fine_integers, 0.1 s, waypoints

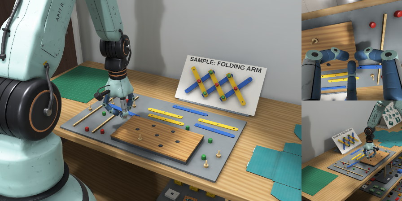R 391 62 80, 4 0 -100, 64 76 3, 13, tips 0 -14 132, 13 7 133, -13 7 133. Base. Camera -335 -472 618, 76 44 -47, 49 -87 -1
39146,6162,8041,10669,29176,226,1308,0,-1446,13209,1276,731,13254,-1252,725,13255,0,0,0

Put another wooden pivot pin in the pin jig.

40596,10836,7926,10727,29101,368,1304,0,-1371,13215,1250,774,13250,-1270,786,13280,62,50,0
